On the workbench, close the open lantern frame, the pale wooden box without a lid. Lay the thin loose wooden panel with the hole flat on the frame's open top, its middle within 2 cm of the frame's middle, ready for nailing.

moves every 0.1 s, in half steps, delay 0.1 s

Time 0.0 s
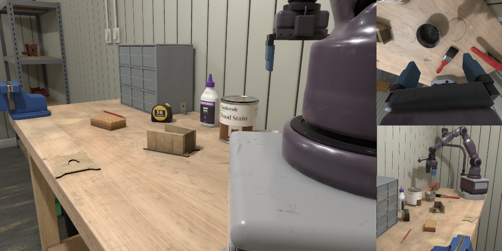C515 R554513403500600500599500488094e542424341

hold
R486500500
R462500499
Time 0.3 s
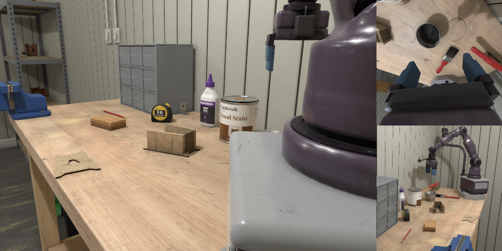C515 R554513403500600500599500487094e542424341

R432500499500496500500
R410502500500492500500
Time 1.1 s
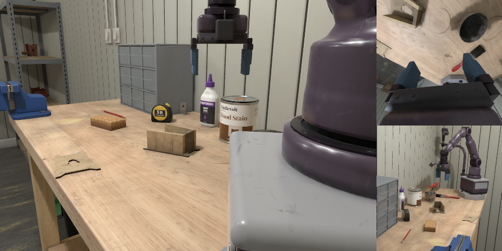C515 R512516403501600500600499508094e528425342

R376522500500476502500
R376526500500476500500
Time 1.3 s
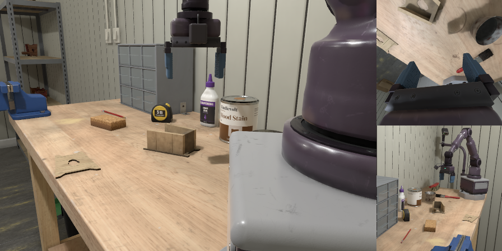C515 R495519403500600500598500519094e521428346

R376530498500474500500
R378534498500474502500
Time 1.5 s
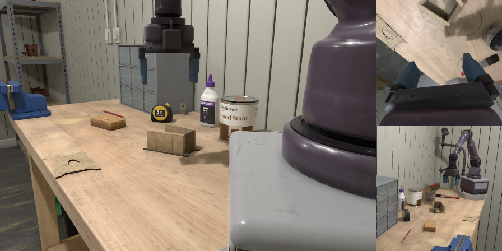C515 R485521403501600500597499526094e518430347

R380540498500476502500
R384546500502476500500
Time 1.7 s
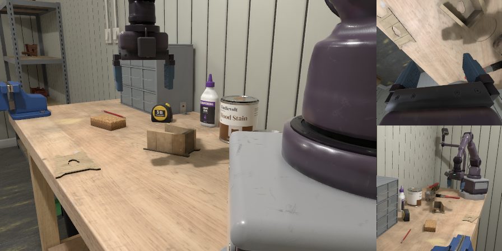C515 R469526402500600500593500537094e508438352

R388554500502476500500
R392562500500480502500
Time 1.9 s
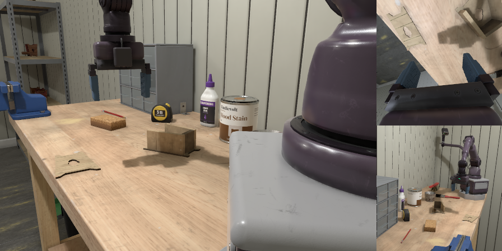C515 R460530402501600500590499543094e504442353

R400574500500486502500
R410586502500490502500
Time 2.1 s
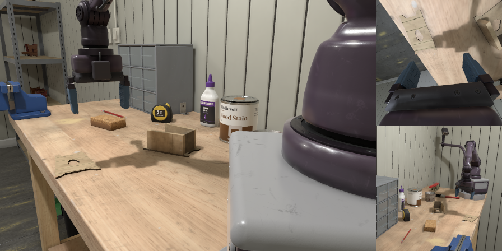C515 R448537402500600499587500549094e497450355

R430592501
R452588501
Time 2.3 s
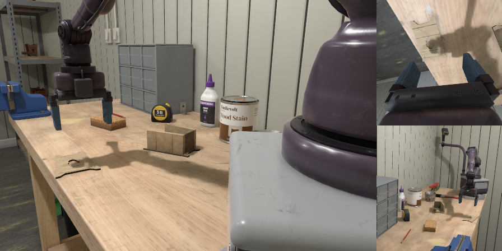C515 R439546402500600499585500552094e490461357

R472574501502500500500
R486556502
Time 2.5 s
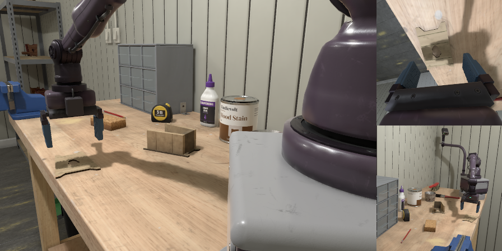C515 R434557402500600499585500552094e485476357

R496536504
R500520504
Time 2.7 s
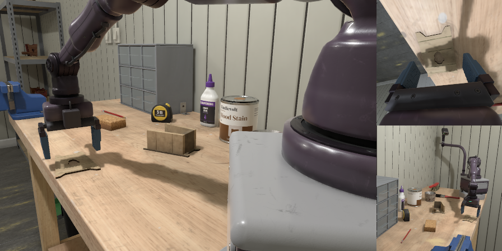C515 R433561402500600500585500552094e484480357

R500508502
hold
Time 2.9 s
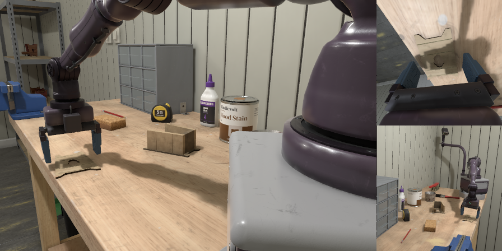C515 R433562402500600500585500552094e484481357

hold
R500510500
R498516500
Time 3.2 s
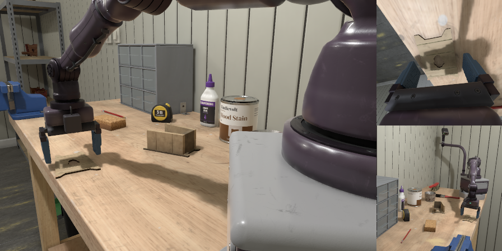C515 R433562402500600500585500552094e484481357

R498518498
R498514500
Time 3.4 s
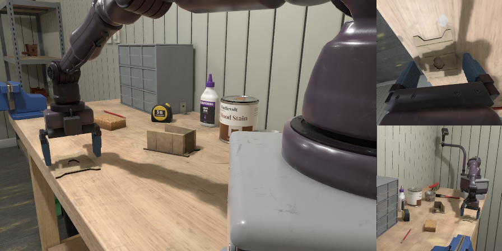C515 R433564402500600500585500552094e483483357

R498510500
R500506500
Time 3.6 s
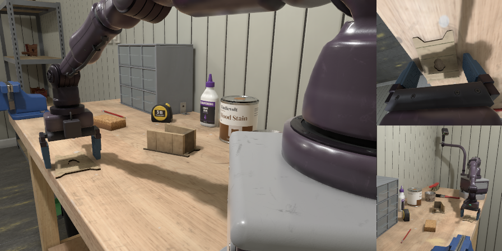C515 R433566402500600500585500552094e483485357

hold
R500500500500500500480
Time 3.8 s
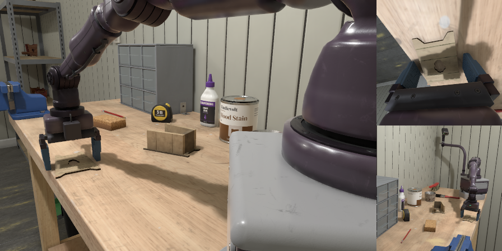C515 R433566402500600500585500552094e483485357

hold
hold
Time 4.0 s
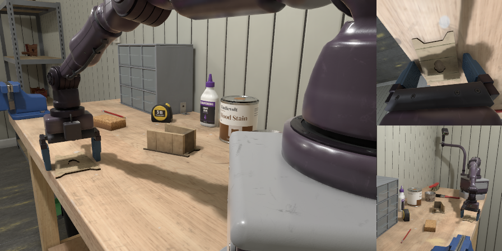C515 R433566402500600500585500552084e483485357

hold
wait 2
R502478502
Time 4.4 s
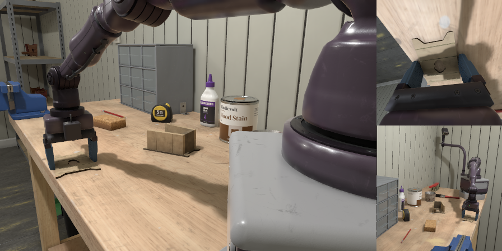C515 R433566402500600500585500552078e483485357

R504452502500502500500
R516426508500512500500
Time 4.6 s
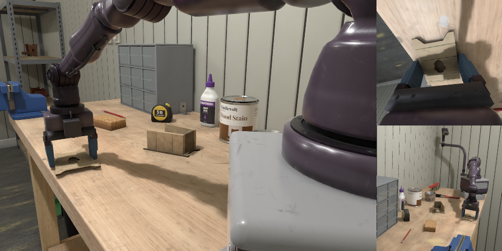C515 R433563402500600500585500552078e483483357

R528414511500526500500
R540424519500548500500
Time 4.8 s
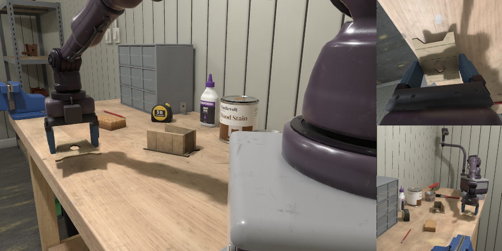C515 R435555403500600500588500547078e485476357

R546444521500570500500
R548462521498580500500
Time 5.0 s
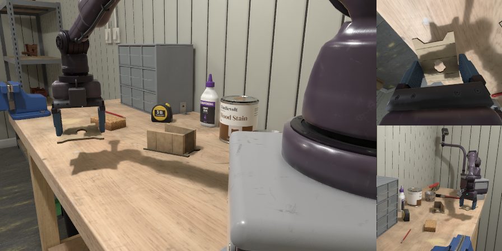C515 R440547405500600500596500528078e487468357

R548470521498582500500
R548478521500580500500
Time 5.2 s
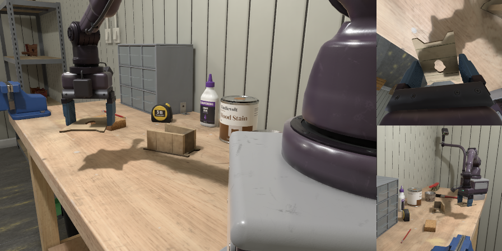C515 R446543408500600500600500490078e491461357

R550484523500580500500
R552488525500580500500
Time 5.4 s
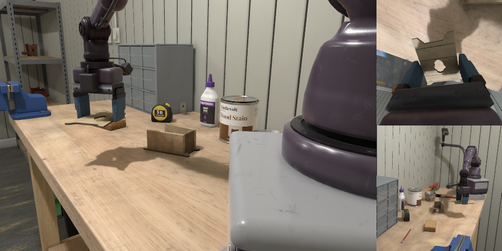C515 R450541410500600500595500469078e492460357

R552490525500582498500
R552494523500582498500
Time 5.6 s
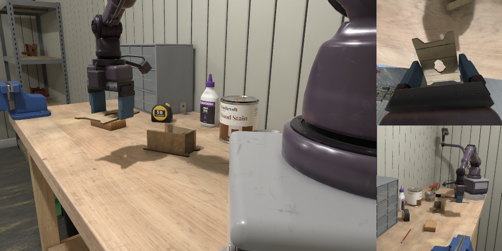C515 R457540413500600500577500436078e494457357

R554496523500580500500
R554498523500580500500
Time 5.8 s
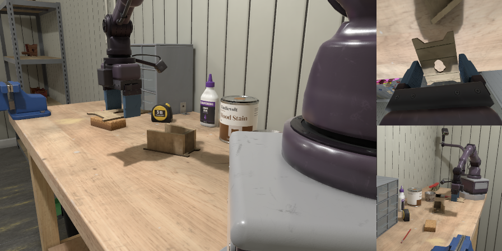C515 R463539416500600500554500416078e495456357

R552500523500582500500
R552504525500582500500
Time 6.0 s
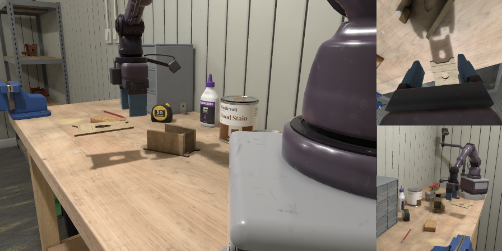C515 R469539418500600500526500404074e496455358

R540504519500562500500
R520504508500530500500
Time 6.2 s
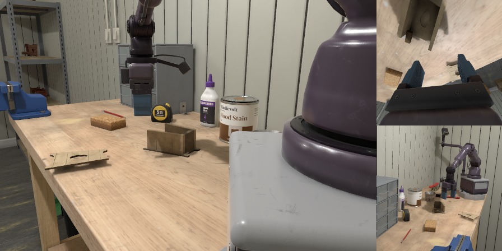C515 R473540420500600500505500400074e497455358

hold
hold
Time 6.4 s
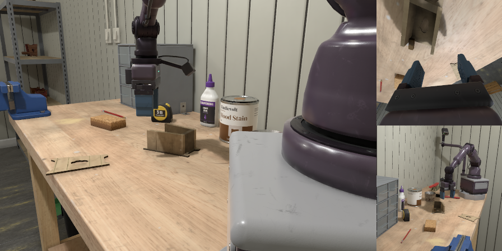C515 R474540420500600500498500400074e497455359

R500500500500500500500
R498500500500500500520
R486500492
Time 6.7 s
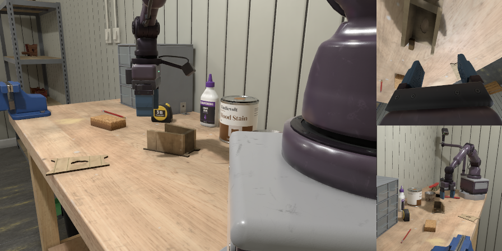C515 R474540421500600500498500400074e497455359

R468500483500496500500
R445502471500488500500
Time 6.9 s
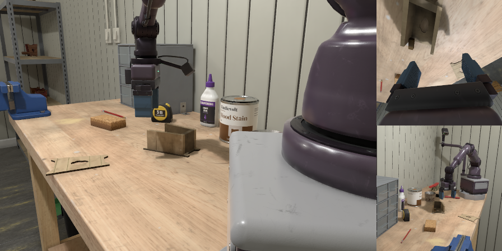C515 R472540419500600500498500400094e496455358

R429504461500480500500
R415510454500474500500
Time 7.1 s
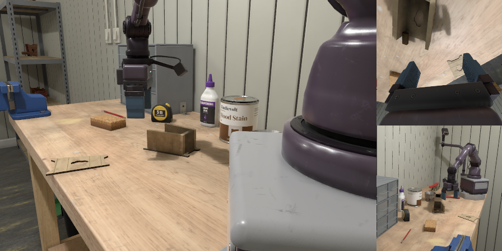C515 R466540416500600500503500400094e493456356

R409518452500472500500
R415536454500470500500
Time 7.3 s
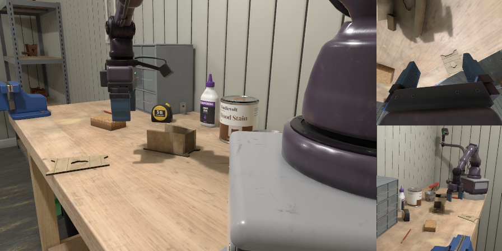C515 R456542411500600500513500401094e488458353

R425556459500470500500
R443568469500478500500
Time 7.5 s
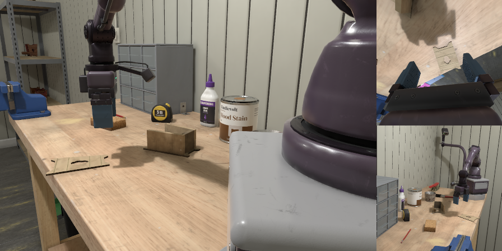C515 R450544407500600500522500402094e486460353

R466570481500488500500
R484560492
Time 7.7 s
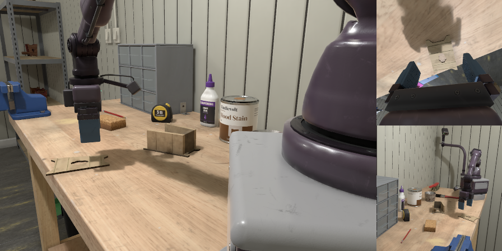C515 R442554403500600500531500405094e482469352

R494544498500498502500
R498526500
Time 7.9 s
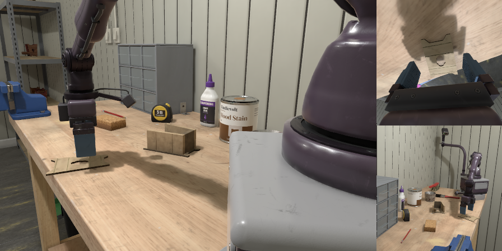C515 R441558403501600500532500405094e481471353

R500514500
R500506500
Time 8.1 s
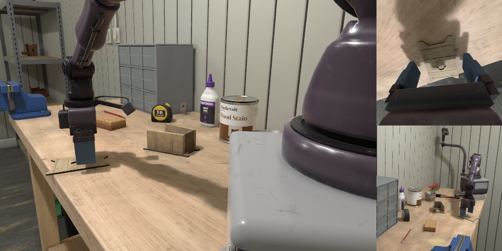C515 R441562403500600500533500406094e481474353

hold
hold
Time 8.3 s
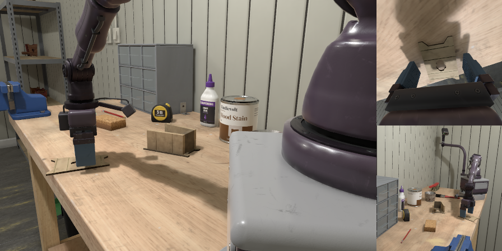C515 R441562403500600500533500405094e481474353

hold
R500508500
R500514500
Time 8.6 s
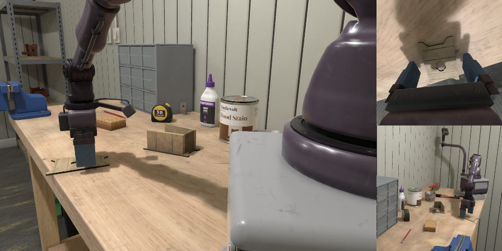C515 R441562403500600500533500405094e481474353

R502516500
R500514500
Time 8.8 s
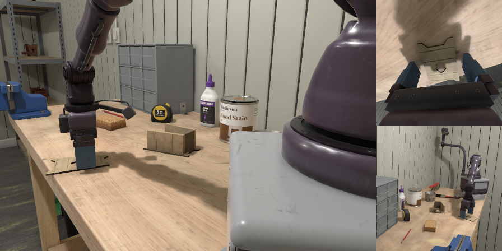C515 R441564403500600500533500405094e481475353

R500510500
R500506500
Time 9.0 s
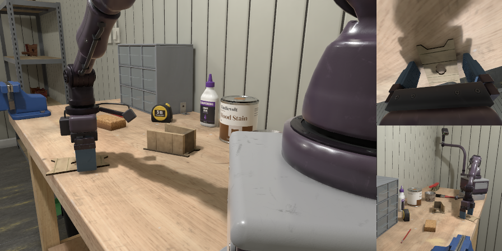C515 R441566403500600500533500405094e481477353

hold
hold
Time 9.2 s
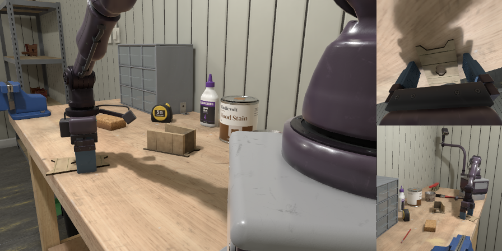C515 R441566403500600500533500405094e481477354

R500500500500500500477
hold
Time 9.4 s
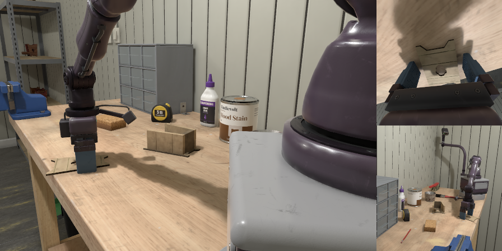C515 R441566403500600500533500405094e481477354

hold
hold
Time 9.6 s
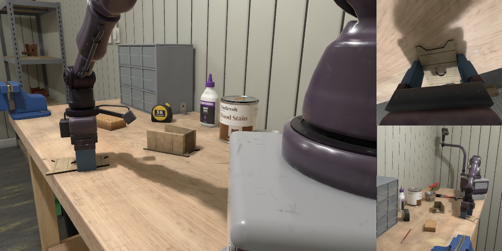C515 R441566403500600500533500405075e481477354

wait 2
R502478500
R504454502
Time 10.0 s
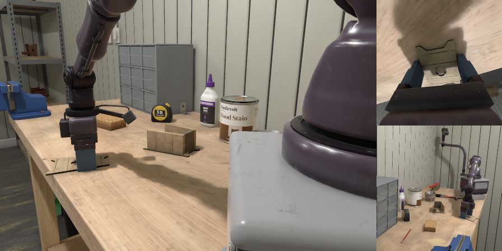C515 R441565403500600500533500405075e481475353

R512430506500504500500
R524418512500510498500
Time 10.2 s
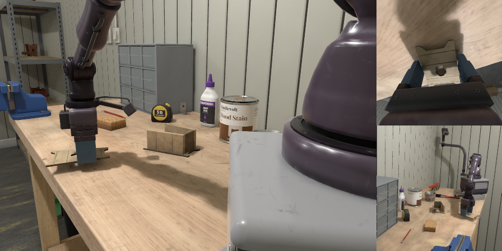C515 R441560403499600500532500405075e481473353

R546416521500526500500
R569426531500540500500
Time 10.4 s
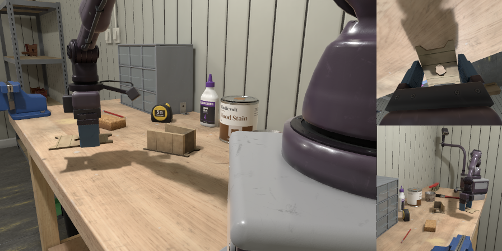C515 R446549405500600500524500403075e484462352

R587444540500550500500
R597464544498554498500
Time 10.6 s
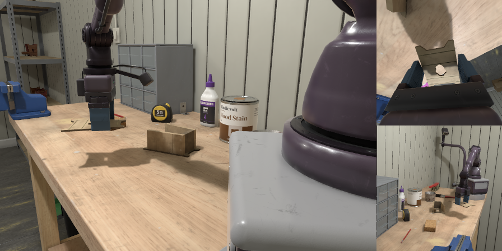C515 R453543408499600500511501401075e487459352

R603482546498556500500
R605494546500556500500
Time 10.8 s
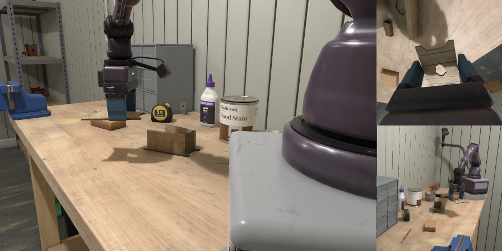C515 R463540413500600500490500400075e491455353

R603508546500554500500
R599518544500550498500
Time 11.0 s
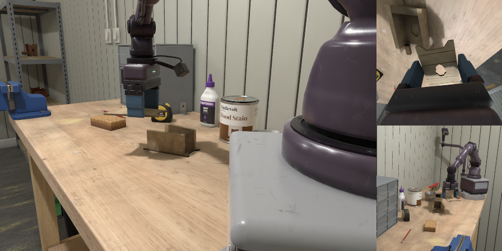C515 R475540418499600500470500405075e495453356

R585528538500536498500
R563534529502520500500
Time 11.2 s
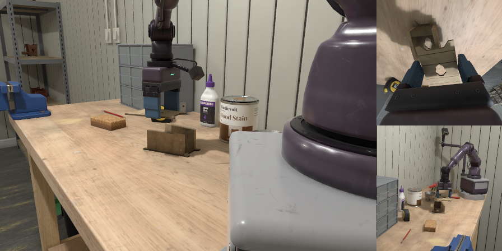C515 R485542422500600499454500411075e499454359

R538534517502508500500
R518528508
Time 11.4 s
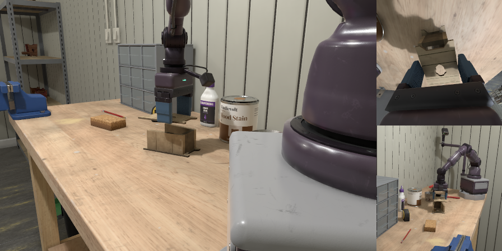C515 R491546425500600500449500414075e501457362

R506516504
hold
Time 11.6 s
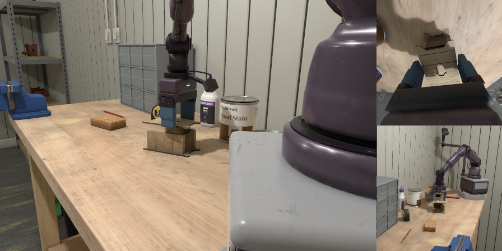C515 R492549426500600500449500414075e502459363

R498500500
hold
hold
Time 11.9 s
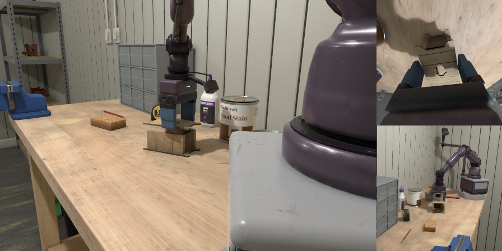C515 R492549426500600500449500414075e502459363

hold
R500506500
R500514500
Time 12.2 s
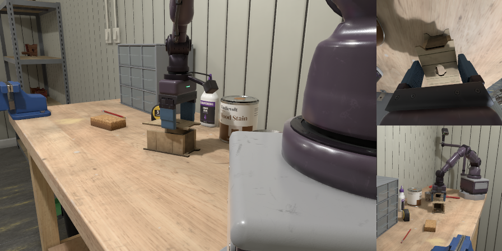C515 R492549426500600500449500414075e502460363

R500516500
R500514500
